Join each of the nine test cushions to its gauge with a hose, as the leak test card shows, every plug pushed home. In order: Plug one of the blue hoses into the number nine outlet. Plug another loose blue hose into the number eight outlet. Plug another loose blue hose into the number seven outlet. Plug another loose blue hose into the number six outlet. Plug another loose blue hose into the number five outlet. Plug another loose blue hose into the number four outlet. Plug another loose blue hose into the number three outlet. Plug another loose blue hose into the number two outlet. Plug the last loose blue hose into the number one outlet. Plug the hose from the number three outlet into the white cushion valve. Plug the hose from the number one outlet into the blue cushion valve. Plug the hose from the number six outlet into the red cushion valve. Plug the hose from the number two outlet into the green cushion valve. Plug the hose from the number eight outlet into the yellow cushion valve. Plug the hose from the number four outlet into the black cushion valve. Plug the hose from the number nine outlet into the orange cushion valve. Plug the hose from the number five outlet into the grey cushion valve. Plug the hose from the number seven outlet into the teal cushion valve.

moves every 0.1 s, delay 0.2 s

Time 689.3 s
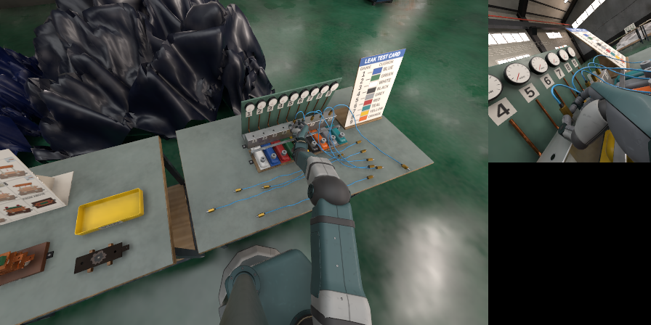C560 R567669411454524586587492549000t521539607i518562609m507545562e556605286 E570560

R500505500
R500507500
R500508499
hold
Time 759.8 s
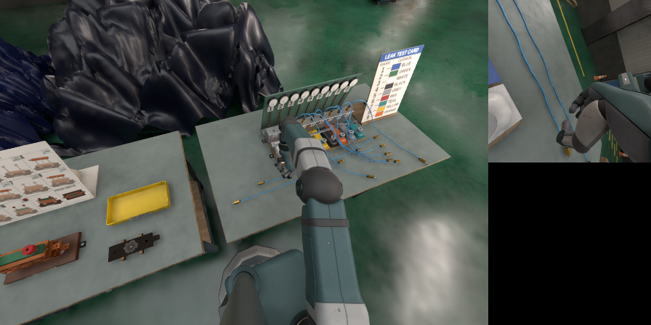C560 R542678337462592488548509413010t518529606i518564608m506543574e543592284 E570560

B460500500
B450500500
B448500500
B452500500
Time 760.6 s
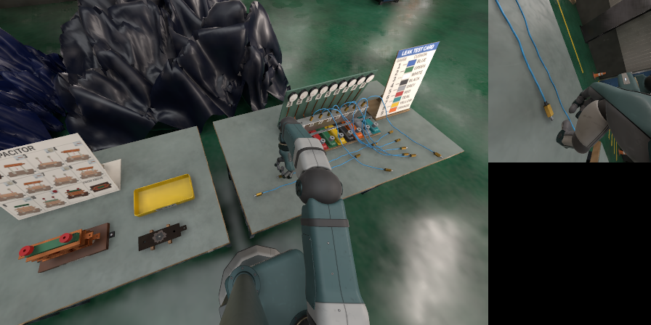C560 R542678338463592488548509413010t518529606i518564608m506543574e544591285 E570560

hold
hold
hold
hold
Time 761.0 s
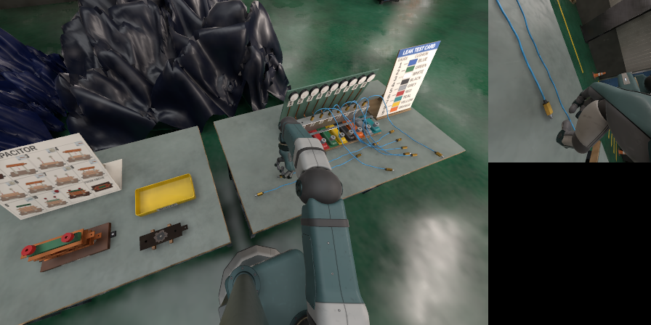C560 R542678338462592488548509413010t518529606i518564608m506543574e544592284 E570560

R508512501500502500500t500499501i500501500
R514525502500503500500
R516530502500503500500
R512525501500503500500
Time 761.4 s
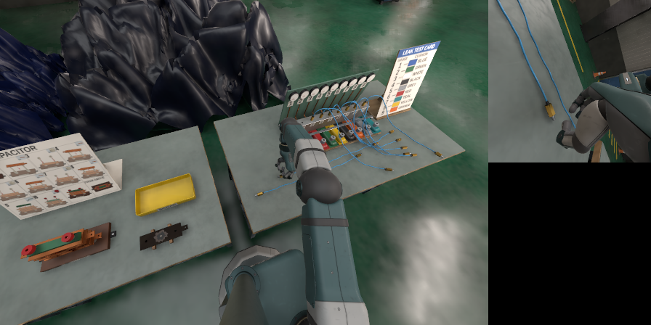C560 R545683338462592489546508412011t518529607i518565608m506543574e545596285 E570560

R506519500
R502515500
R499513500
R499514500t500505500i501496501
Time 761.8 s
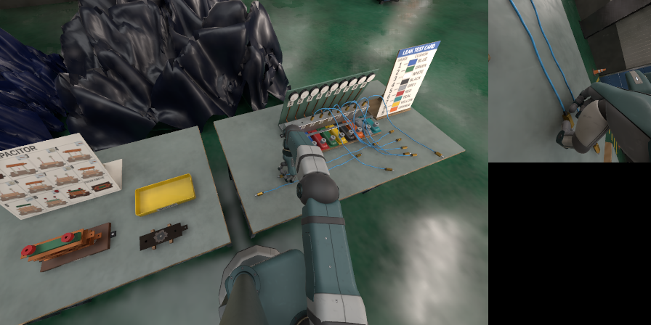C560 R548691338462592489544508411011t518529607i518565607m506543574e547603286 E570560

R500514501i500497502
Ri500498503
Ri500498503
R501513501
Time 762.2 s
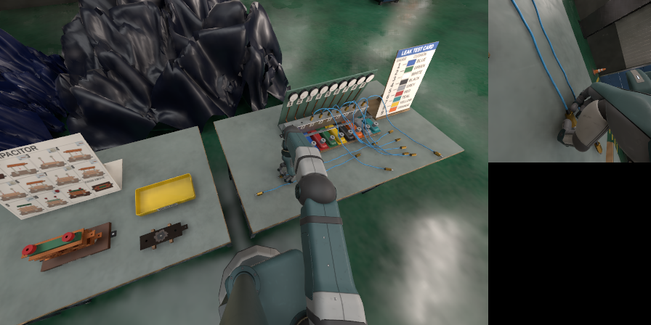C560 R547692339463592490544508410006t517533606i518564605m506543574e547605288 E570560

Rt500501500
R502513500t501500499i500500502
Rt501508496i501493499m500500497
Rt502515492i502487496
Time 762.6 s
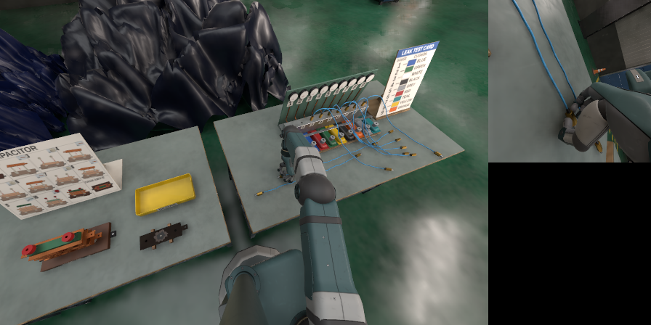C560 R547692339463592490544507410004t518534605i518563604m506543574e546605288 E570560

Rt502516491i502486496m500500497
Rt502515492i502486497m500500497
Rm500500497
Rt502515492m500500497
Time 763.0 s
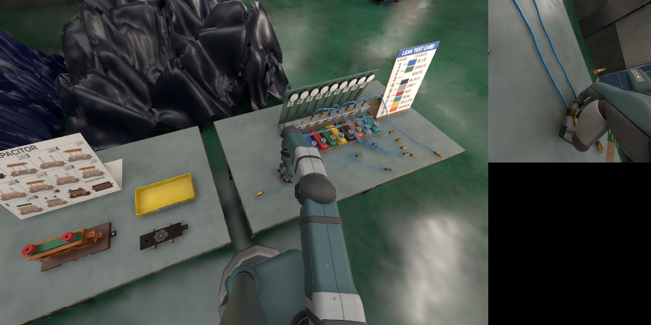C560 R547692339463592490544507410001t518537604i519562602m506544570e546605287 E570560

R503507501i502485497m500500497
R504504500
R504500500t502515491i503485496m500500497
R503495500t502516490i503484494m500500497
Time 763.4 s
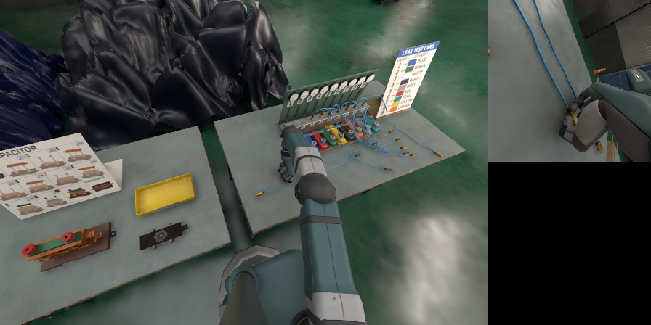C560 R547692339463592490544508410001t518537605i518562604m507544567e546604287 E570560

R503483501
R502471500t502517490i500483491m500501498
R501463499t502514493i502486493
R500463499t502510496i502490496m500501498
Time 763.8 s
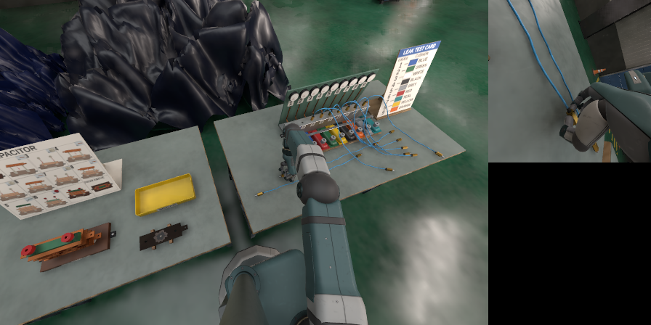C560 R548683338462592490544508411000t518538604i519561606m507544563e547598286 E570560

R500464500t501506497i500493497m500501498
R500466500m500501499
R500478500
hold
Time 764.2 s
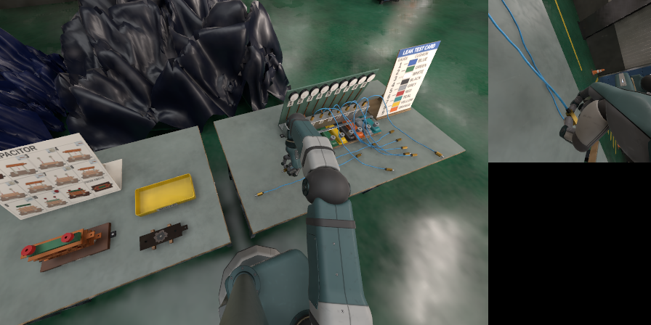C560 R548669339462592490544509411001t518537605i518561606m507546561e547588283 E570560

R500500500
hold
hold
R503494505507498502500
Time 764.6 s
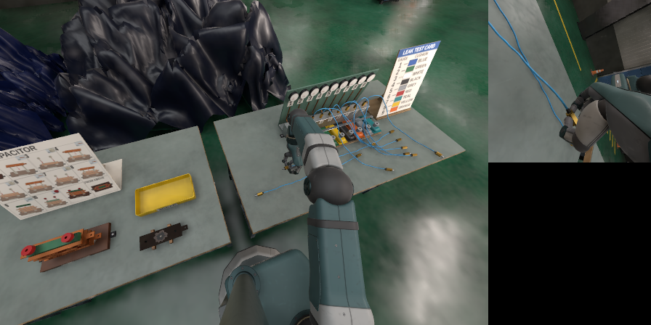C560 R548668338462592490544508411001t518537605i518561606m507546561e547588283 E570560

R506489510515495504500
R507486512519493504500t502509496i502492496m500500501
R507487512519493503500t502511495i502490495
R507488514518492503500t502513493i502488493
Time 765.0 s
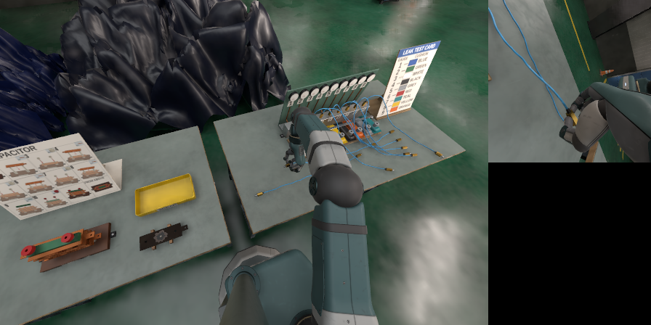C560 R550664343458591505550528418001t518537605i519560606m506546562e548578280 E570560

R507488515518492502500t502514492i502486492
R507488515519492501500t502516491i503485491
R507489515519492500500t503518489i504483489
R508491516518492500500
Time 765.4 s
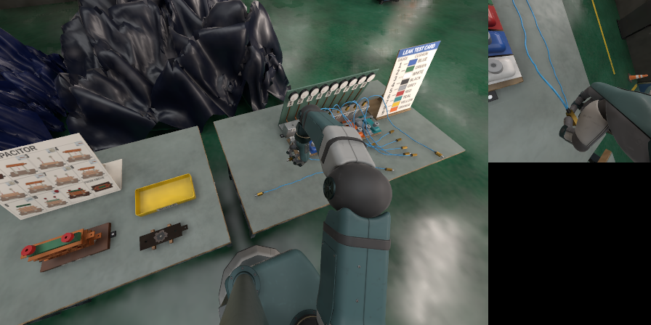C560 R553659350454586523557549434000t518537605i520560606m506546562e549566273 E570560

R509492517518492499500
R509492518518492498500
R509493518518491497500
R509494519518491497500
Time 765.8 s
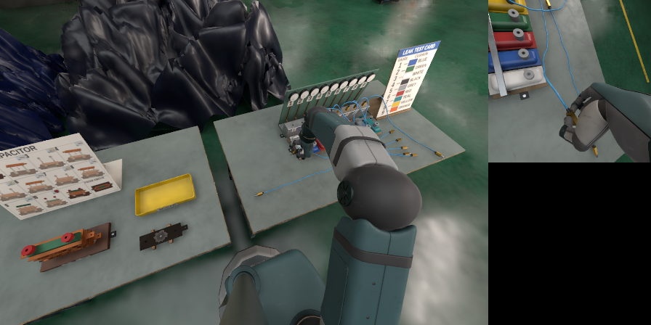C560 R557656358452579539565562456000t518537605i518560606m506546562e550560268 E570560

R510495520518492496500
R510496520518492495500
R511497521518492494500
R511498522518492494500
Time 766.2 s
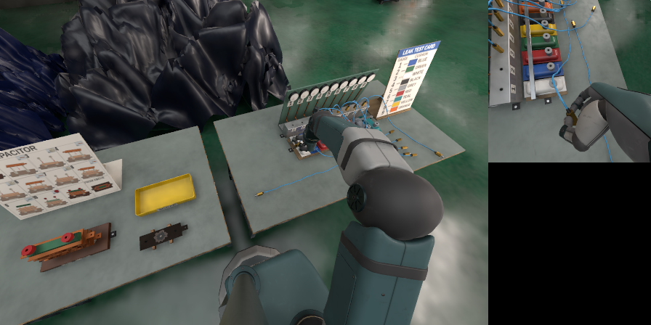C560 R560654366450571550572566478000t518537605i518560606m506546562e551557265 E570560

R511499523518493493500
R511500523517493493500
R512500523517493492500
R512500523517493491500
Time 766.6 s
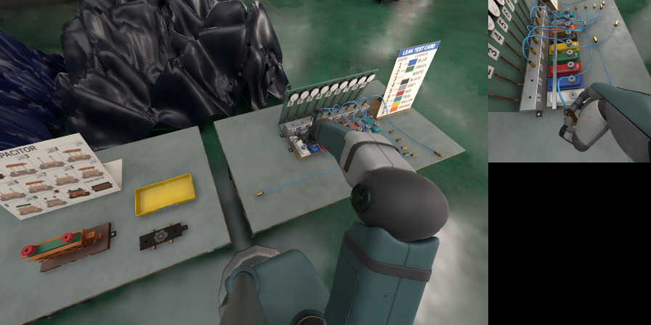C560 R564653376451562561580561502000t518537605i518560606m506546562e553558266 E570560

R512500523517494491500
R512500523517494490500
R511501523517494490500
R511500523517495489500t503518491i504483489
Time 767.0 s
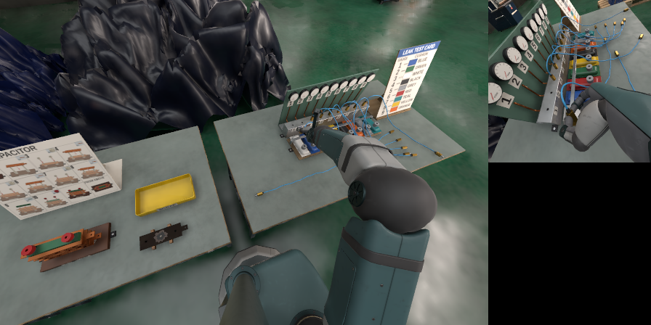C560 R569652387452552571586544526000t518537605i518560606m506546562e555562269 E570560

R511500523516495489500
R511500523516496489500
R511501523516496488500
R512502524516497488500
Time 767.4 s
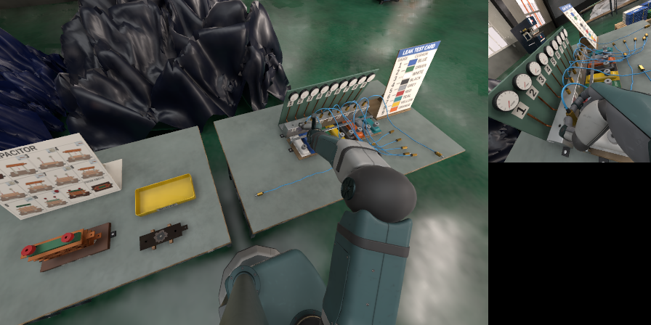C560 R573651396455544577589525538000t518537606i518560606m506546562e557570274 E570560

R512504526516498488500
R512511529515498488500
R512519532513499489500
R510527530508499493500
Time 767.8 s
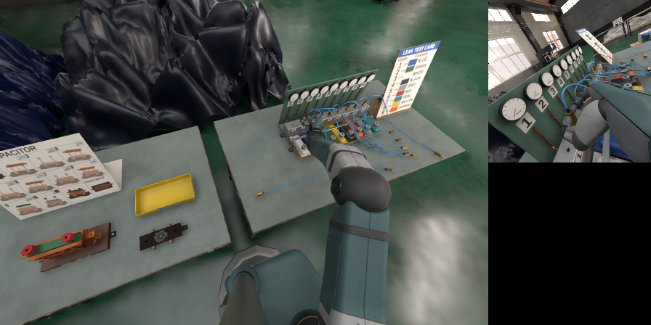C560 R577653407458535584589500545000t519537606i518560606m506546562e559584281 E570560

R508529525504500497500
R505520514
hold
Rt502516491i504484490
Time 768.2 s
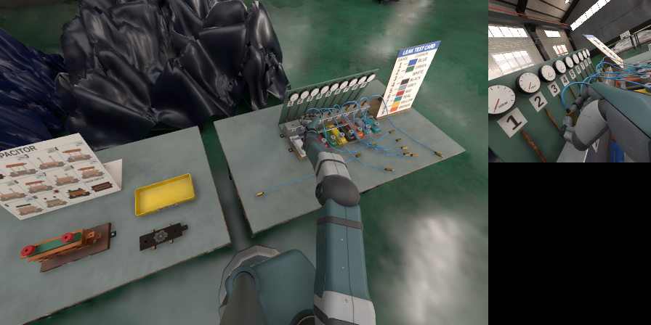C560 R580663417460531586589491545000t519537606i518560606m506546562e560606285 E570560

Rt502512494i503487492m500500499
Rt501508496i502490494
R500502500501500500500t501507497i502492495
R500506499502500500500
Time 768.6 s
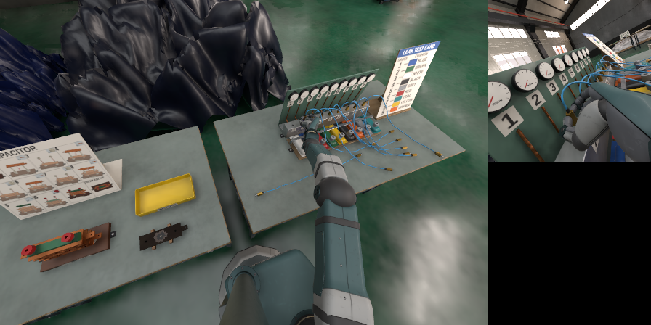C560 R580663417460531586589491545001t519537607i519560606m507546562e560607285 E570560

R500510499503500500500m500500501
R500509499
R500506500
R500505500
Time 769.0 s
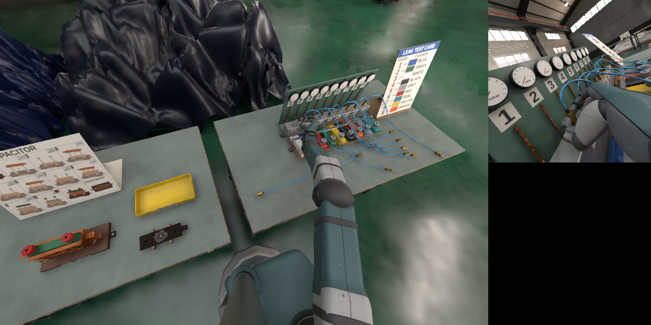C560 R580666417460528587589489545002t519536607i519560605m506546562e560611285 E570560

R500505499
Rt501511494i501491495
Rt501513493i502489494
Rt501515492i502487493
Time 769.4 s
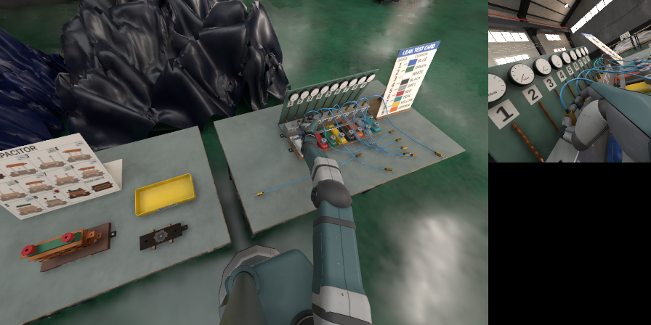C560 R580667417460528587589489544002t519536607i519560605m506546562e560612285 E570560

Rt501517490i502486491
Rt501519489i500484490
Rt501520488i501484489
Rt502519488
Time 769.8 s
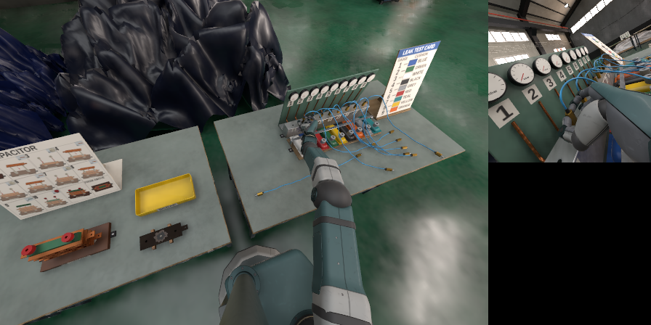C560 R580667417460528587589489544001t519536607i519559605m506546562e560612285 E570560

R500503500
R501505500501500497500
R501508500503499494500
R501511500503499494500
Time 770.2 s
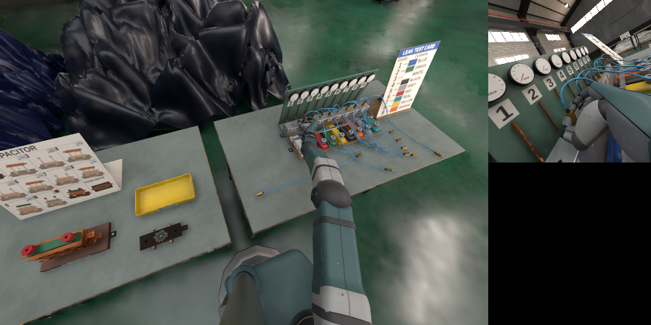C560 R580667418460528587588486545001t520537606i520559605m506546562e560613285 E570560

R500513500502500496500
R500514500501500497500
R500516499501500497500
R500516499
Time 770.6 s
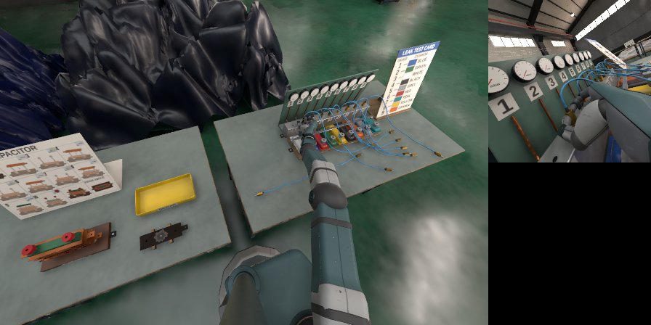C560 R581669418461527588587479544001t521537606i520559605m506546562e561618286 E570560

Rt499519488i502484493
hold
hold
hold
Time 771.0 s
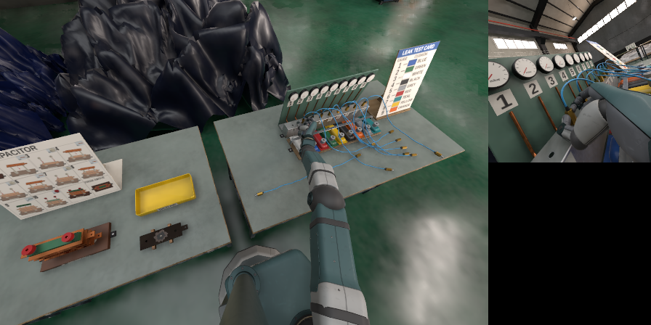C560 R581670418462527588587477544000t522538606i518560605m506546562e560620285 E570560

R500505500
R501501500t498514492i502487494
R501500500t499505497i501495498
Rt500499500i500501500
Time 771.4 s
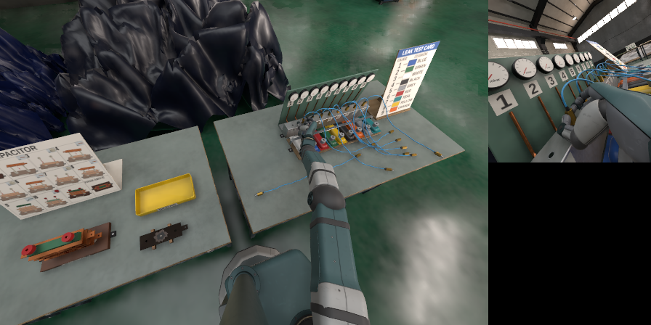C560 R581670418462527588587477544000t522538606i518560606m506546562e561619285 E570560

Rt501498500i500503500
R499501500t500497500i499504500
Rt500497500
Ri500501500
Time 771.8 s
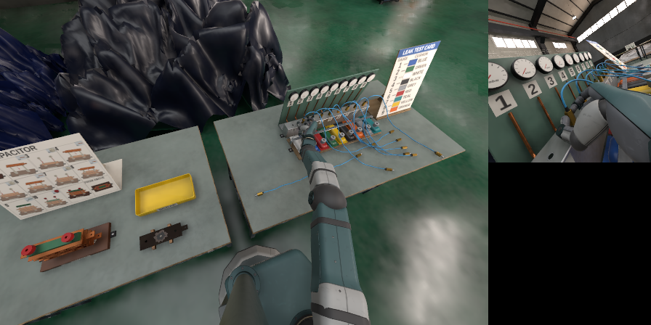C560 R581670418462527588587478544005t523534607i518562606m506546562e560619285 E570560

Rt498496501i500501501m500499504
Rt497496501i500501501m500498507
Rt496497500i499502501m500498507
Rt497498500m500499505
